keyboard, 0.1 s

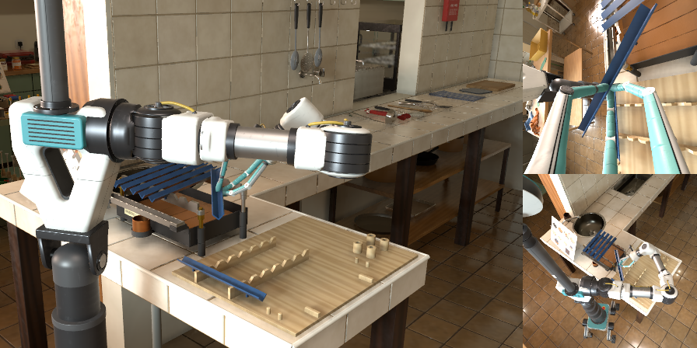R -93 529 1485, -71 71 1, 71 70 8, 0, tips 0 -8 199, 5 3 199, -3 3 199. Base. Camera 743, 1 31 95, 100 -2 0

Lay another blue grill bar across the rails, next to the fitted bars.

> a6 f1 w15 e4 z10
